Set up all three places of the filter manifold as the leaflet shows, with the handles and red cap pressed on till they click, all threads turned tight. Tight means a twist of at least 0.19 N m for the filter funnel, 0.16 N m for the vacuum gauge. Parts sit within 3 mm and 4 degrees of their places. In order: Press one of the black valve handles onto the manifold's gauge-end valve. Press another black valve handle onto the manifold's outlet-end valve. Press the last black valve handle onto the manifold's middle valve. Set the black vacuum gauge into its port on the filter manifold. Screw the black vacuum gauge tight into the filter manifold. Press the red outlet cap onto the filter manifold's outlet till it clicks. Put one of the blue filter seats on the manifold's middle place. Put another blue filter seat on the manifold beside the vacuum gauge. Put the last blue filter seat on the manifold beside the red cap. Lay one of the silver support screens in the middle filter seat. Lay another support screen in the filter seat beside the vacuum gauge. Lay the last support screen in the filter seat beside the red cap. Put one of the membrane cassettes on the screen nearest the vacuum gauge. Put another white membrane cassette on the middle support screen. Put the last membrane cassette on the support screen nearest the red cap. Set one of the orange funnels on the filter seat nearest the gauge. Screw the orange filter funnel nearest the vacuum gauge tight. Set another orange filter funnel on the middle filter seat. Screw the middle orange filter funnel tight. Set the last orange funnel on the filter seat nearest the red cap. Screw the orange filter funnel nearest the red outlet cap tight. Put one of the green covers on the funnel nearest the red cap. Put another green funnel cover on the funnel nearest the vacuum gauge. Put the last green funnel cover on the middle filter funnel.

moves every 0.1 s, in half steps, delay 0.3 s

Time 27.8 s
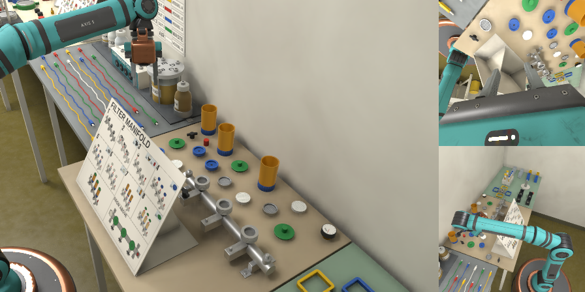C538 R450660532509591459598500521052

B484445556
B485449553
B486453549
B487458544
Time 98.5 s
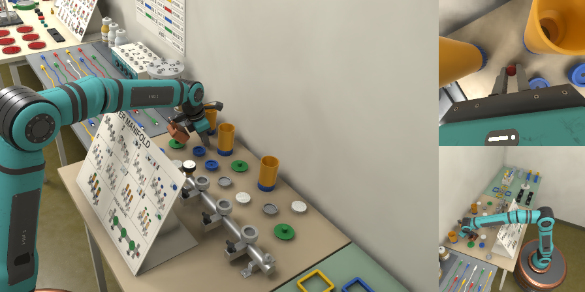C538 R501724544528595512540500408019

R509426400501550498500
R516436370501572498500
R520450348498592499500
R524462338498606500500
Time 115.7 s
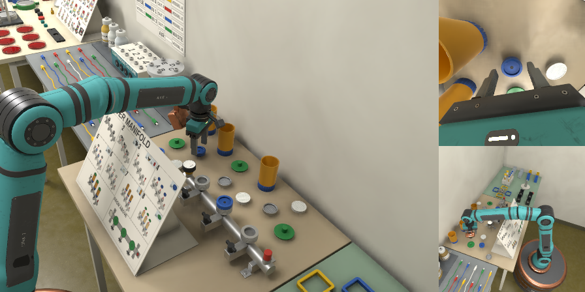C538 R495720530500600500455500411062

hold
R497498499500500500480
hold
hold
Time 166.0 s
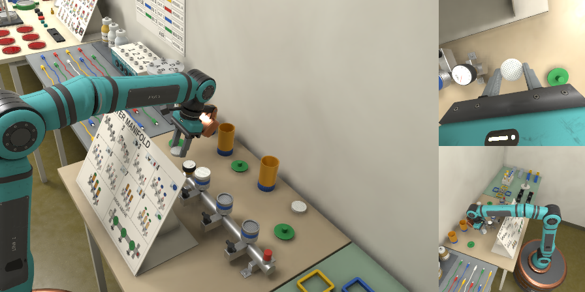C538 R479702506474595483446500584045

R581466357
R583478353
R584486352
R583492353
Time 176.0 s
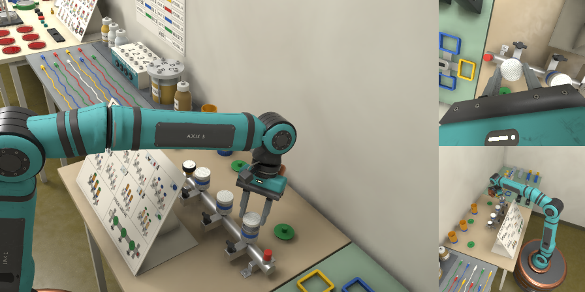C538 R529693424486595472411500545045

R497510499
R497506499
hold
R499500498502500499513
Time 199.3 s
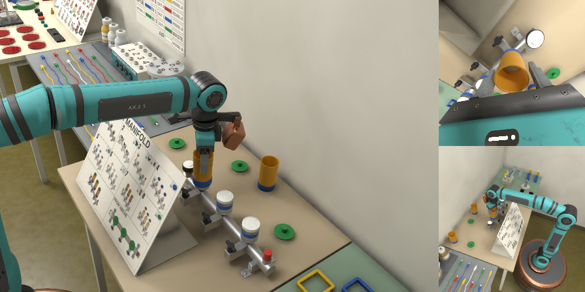C538 R498688472500600500483500599068

R497496497500362500500
R499496498500364500500
R499498498500364500500
R498498498500364500500
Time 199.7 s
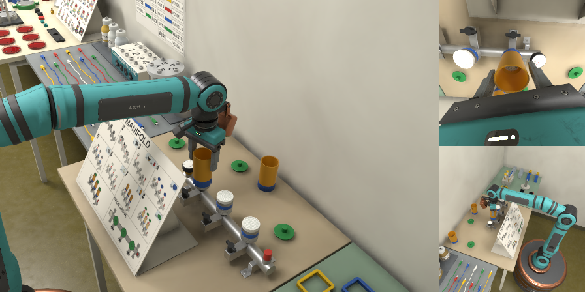C538 R498688472500600500412500547068

R498498498502362500500
R497498497502362500500
R498498499500362500500
R498498499500364500500
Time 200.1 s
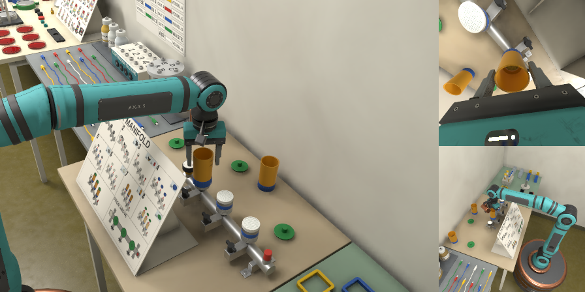C538 R498688472500600499402500479068

R499496499500364500500
R497496499500364500500
R497496499500372500500
R498498498500412500500
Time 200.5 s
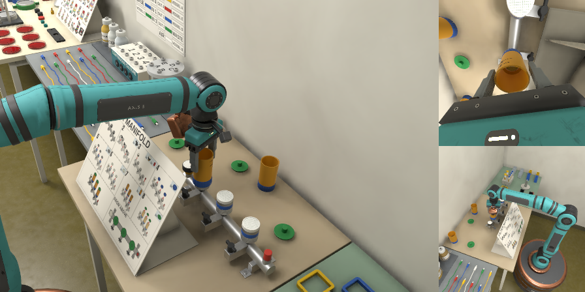C538 R498688472500600500448500414068

R498498498500454500500
hold
hold
hold
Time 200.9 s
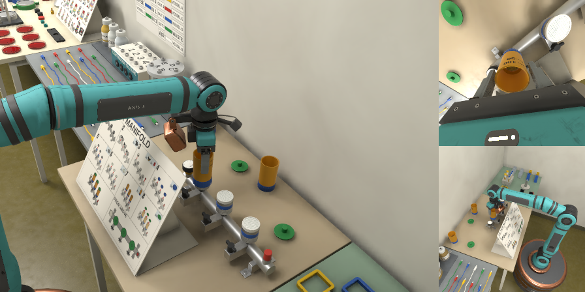C538 R498688472500600500518500402068

R498496500500500500485
hold
hold
R496498499
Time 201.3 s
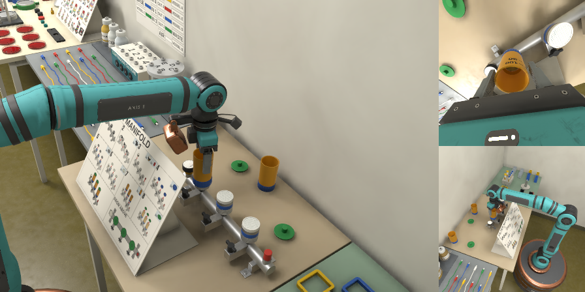C538 R498688472500600500525500403068

hold
R496498499500528500500
R498498500500572500500
R498498500500610500500
R498498500500630500500
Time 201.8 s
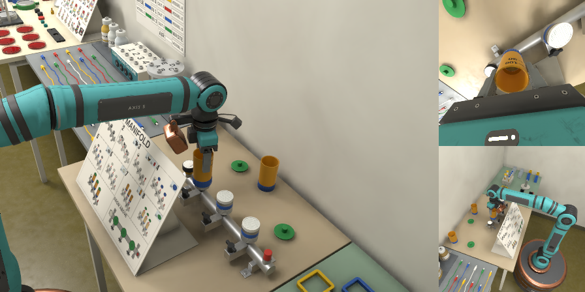C538 R498688472500600500522500402057

R498498498500638500500
R498498499500638500500
R497498499500638500500
R497498500500638500500
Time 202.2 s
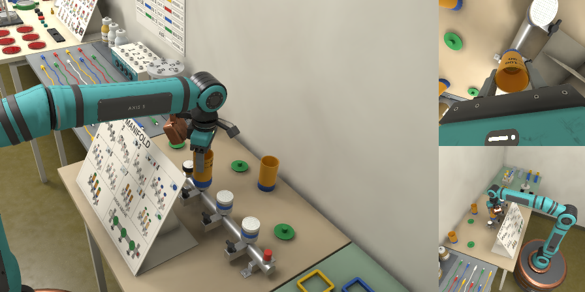C538 R498688472500600500455500411057

R497498500500640500500
R497498501500640500500
R498498501500638500500
R498498500500638500500
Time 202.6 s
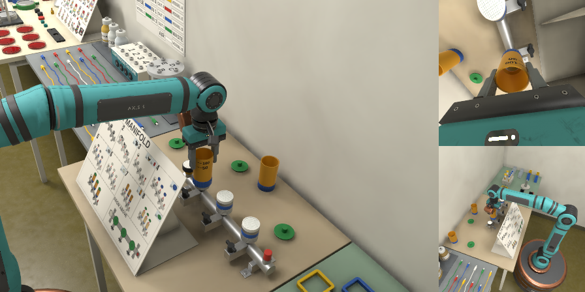C538 R498688472500600500404500471057

R498498500500638500500
R498498501500638500500
R498498501500638500500
R498498501500640500500
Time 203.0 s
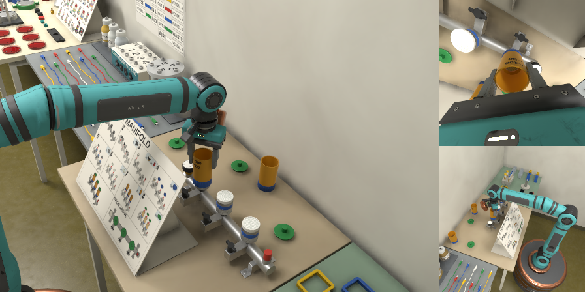C538 R498689472500600500408500540057

R500498500500640500500
R500498500500638500500
R500498500500638500500
R500498500500638500500
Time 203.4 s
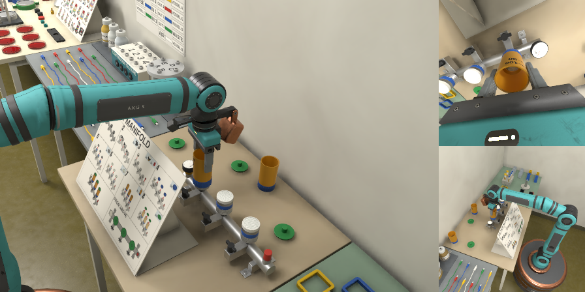C538 R498689472500600500466500594057

R500498500500640500500
R500498500500640500500
R499498498500638500500
R499498499500638500500
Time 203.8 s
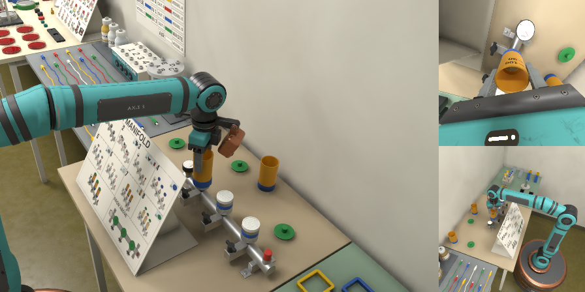C538 R498689472500600500544500590057

R498498499500638500500
R498498499500638500500
R498498498500638500500
R498498498500638500500
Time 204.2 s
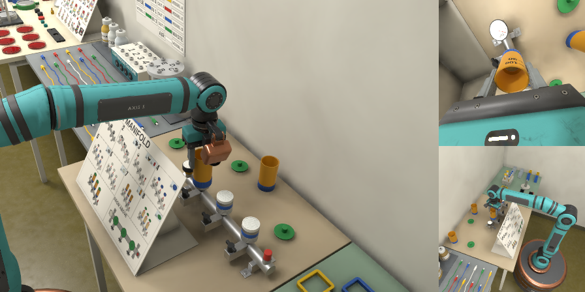C538 R498689472500600500595500530057

R498498498500630500500
R497498499500592500500
R499498498500550500511
hold
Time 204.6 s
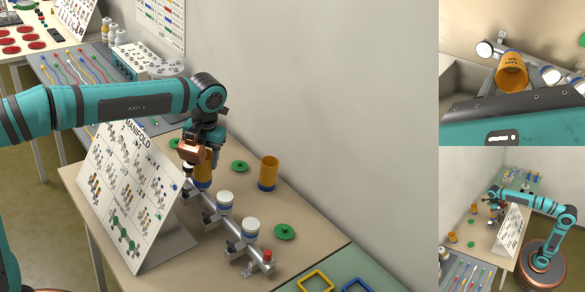C538 R498689472500600500588500452057

hold
hold
R497496497500492500500
R496496499500458500500
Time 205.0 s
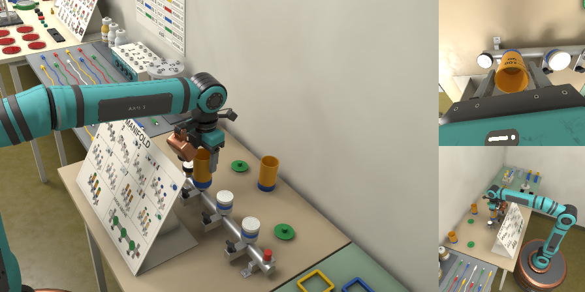C538 R498689472500600500568500427068

R496496499500416500500
R497498500500386500500
R499498498500374500500
R499498498500372500500
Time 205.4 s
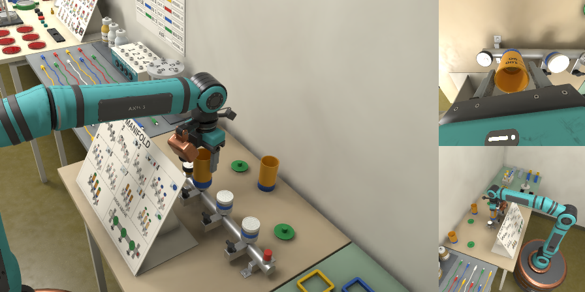C538 R498689472500600500582500442068

R498496499502370500500
R498496498502370500500
R496498497500370498500
R498498499501370498500
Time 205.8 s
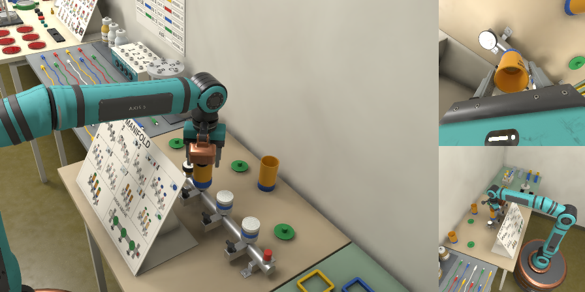C538 R498689472499600500600501504068

R497498498500370500500
R498496499500372500500
R499498498500372500500
R497498499502370499500
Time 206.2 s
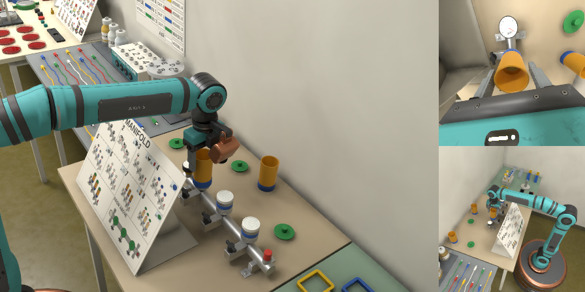C538 R498689472500600500569500572068

R498498499502376499500
R498496498500412500500
R498496498500454500485
hold
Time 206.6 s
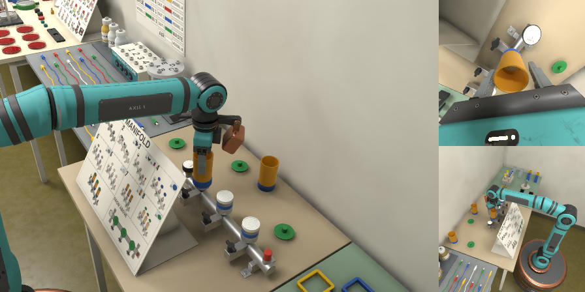C538 R498689472500600500500500600068

hold
hold
R496498499500508500500
R496498499500542500496
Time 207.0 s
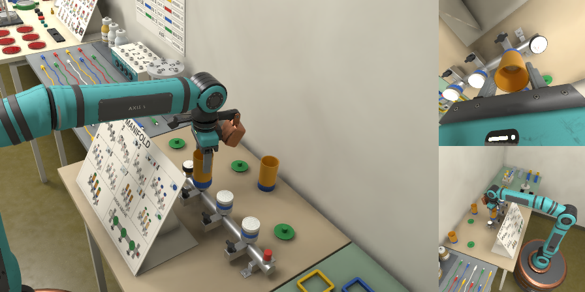C538 R498689472500600500471500596057

R496498499500582500500
R496498499500610500500
R496498500500622500500
R498498500500626500500
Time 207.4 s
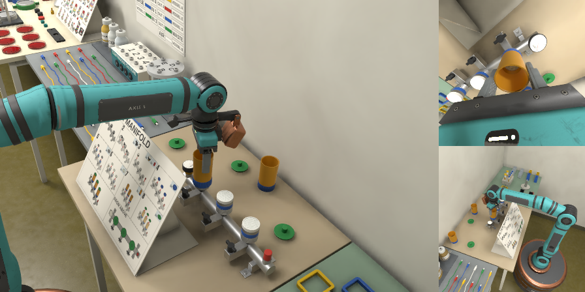C538 R498689472500600500491500600057

R498498501500628500500
R497498499500628500500
R497498500500628500500
R497498500500628500500
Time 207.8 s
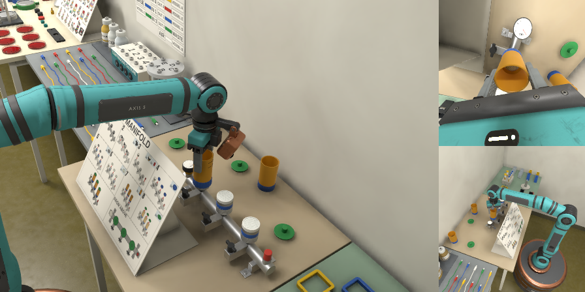C538 R498689472500600500551500586057

R497498501500630500500
R497498501498630499500
R498498500500624500505
R498498498500588500500
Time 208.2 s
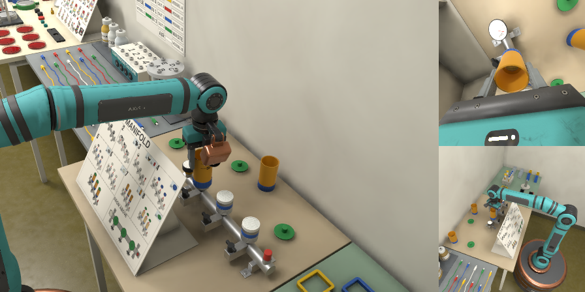C538 R498689472500600500596500529057

R497496496500548500500
hold
hold
R497496499500504500500
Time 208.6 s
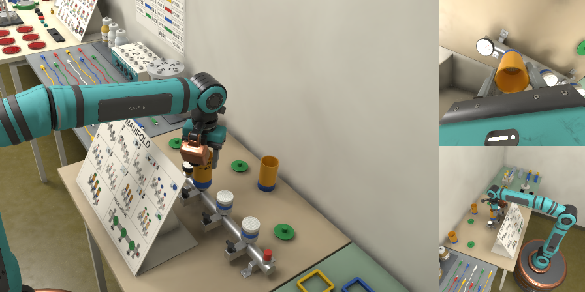C538 R498689472500600500594500466057

hold
hold
hold
R497496499500504500513
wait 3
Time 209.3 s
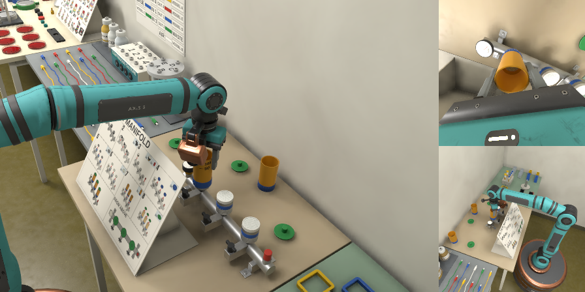C538 R498689472500600500593500464058

R499492498
R499480498
R497456499
R497430499
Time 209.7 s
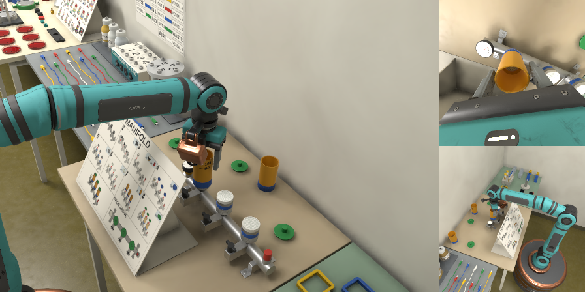C538 R498689472500600500593500463070

R498414512500498500500
R499416530500494500500
R502436564500486500500
R502460600500476500500
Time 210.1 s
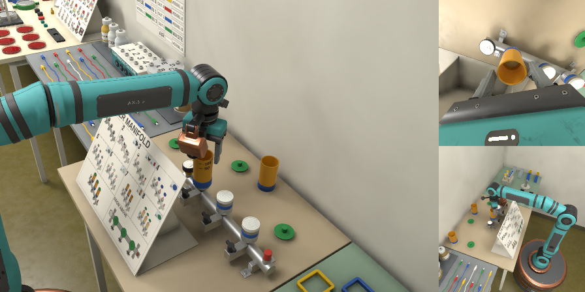C538 R498681472500600500593500463070

R505488630500466500504
R506510647502458499500
R505526652502452499500
R504536652502448500500
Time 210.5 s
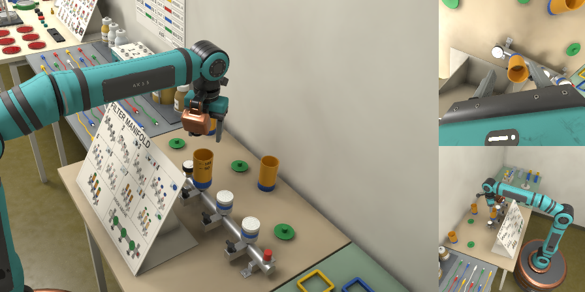C538 R499671484500600500596500472071

R503542653502448500500
R503544654502448500500
R505546652502448500500
R506546651502448500500
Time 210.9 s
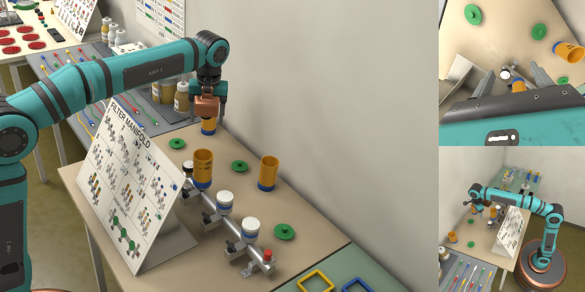C538 R500677513500600499600500503074

R506546652502450500500
R505546650502452501500
R504544641502460501500
R503542625501468498500
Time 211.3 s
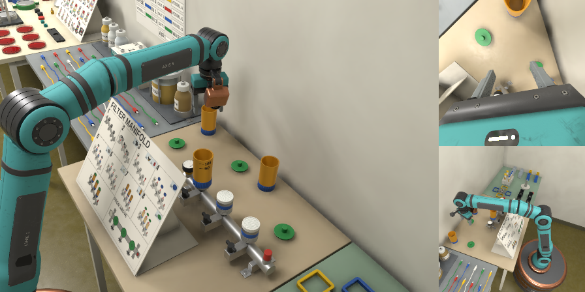C538 R501685539500600500594500533074

R501538595501478498500
R501534560501486498500
R498524529
R498512511
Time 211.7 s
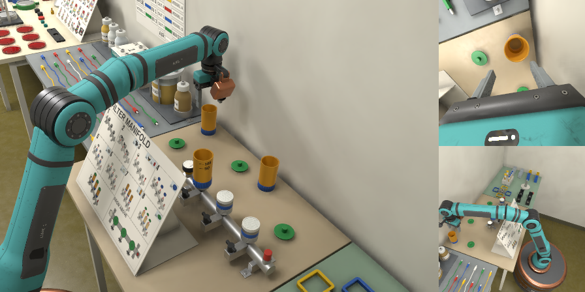C538 R502693562500600499585500552074

hold
hold
hold
hold
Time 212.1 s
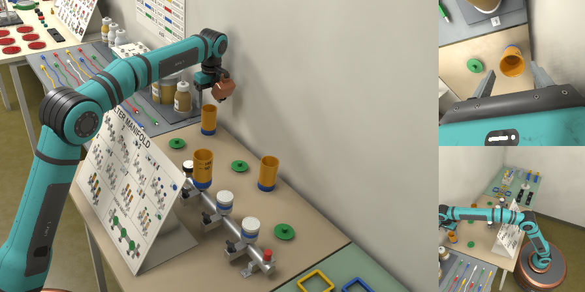C538 R502696565500600500584500555074

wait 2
R498510499
R499526497
R499544497
R499550497
R498546499
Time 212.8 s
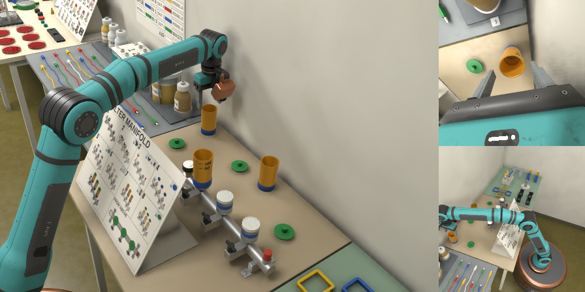C538 R503698566500600500584500554074

R497538498
R497526498
R497516498
hold
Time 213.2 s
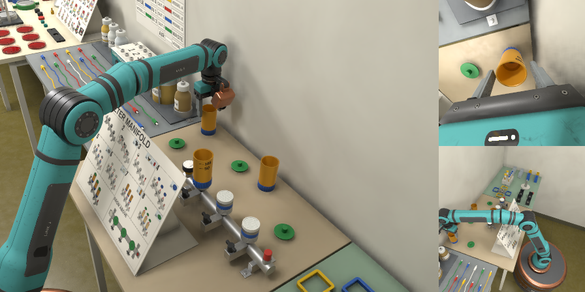C538 R503706565500600500584500554074

hold
hold
R498496499500500500479
hold
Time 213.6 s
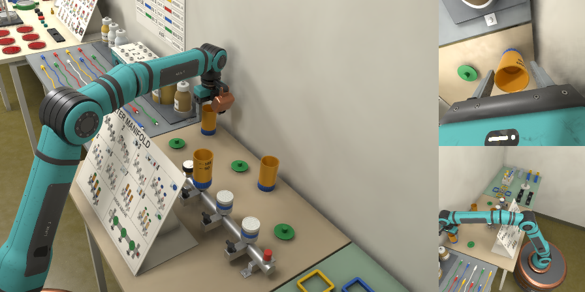C538 R503709565500600500584500554074

hold
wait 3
R497484498500498500500
R495468492500494500500
R488440478502476501500
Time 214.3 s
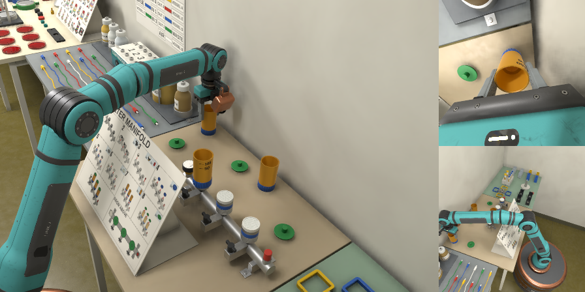C538 R503709565500600500584500554057

R482418459502452501500
R474392437500424500500
R469378419500400500500
R465370407500386500500
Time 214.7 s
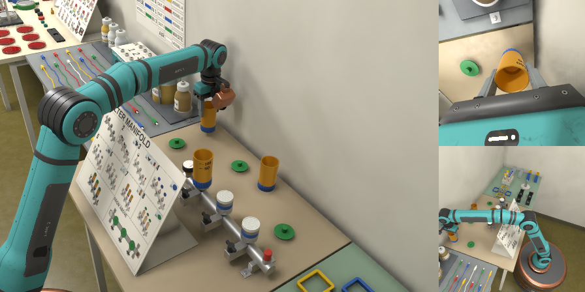C538 R502703564500600500579500561057

R463370399500376500500
R460374397500374500500
R457380395500372500500
R456390388500372500500
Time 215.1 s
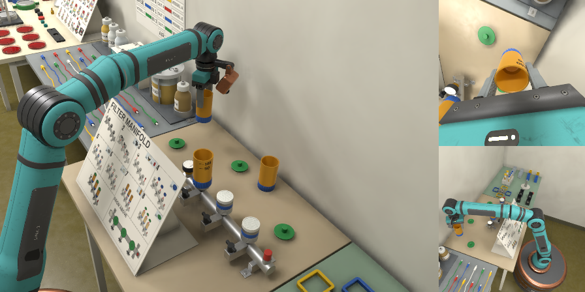C538 R497684550500600500533500594057

R456400379500372500500
R468414369500374500500
R481428361500376500500
R510440357500380500500
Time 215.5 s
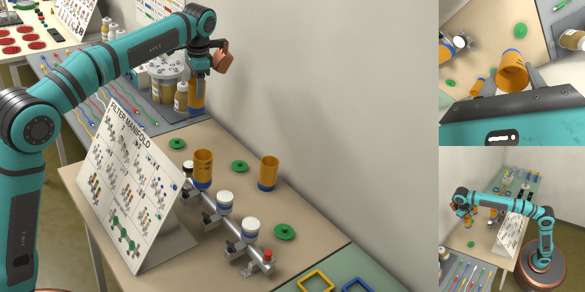C538 R490664532500600500460500591057

R530444358500384500500
R548452362500386500500
R556462367498388501500
R558478372498388500500
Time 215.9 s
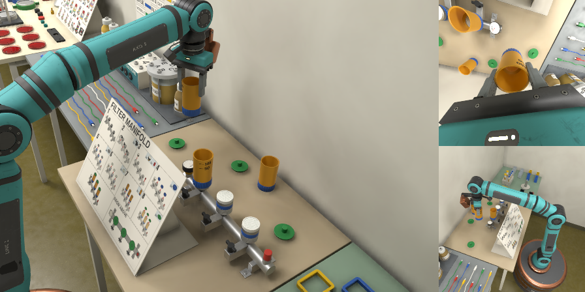C538 R490651506500600501406500534057

R558496375498390500500
R555512377498388498500
R553532376499386497500
R550550377498384499500
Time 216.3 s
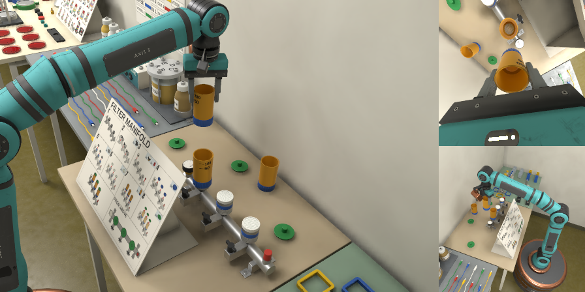C538 R499647484500600500405500469057

R546570379500384500500
R542586384500386500500
R534592399500396500500
R525592417497412499500
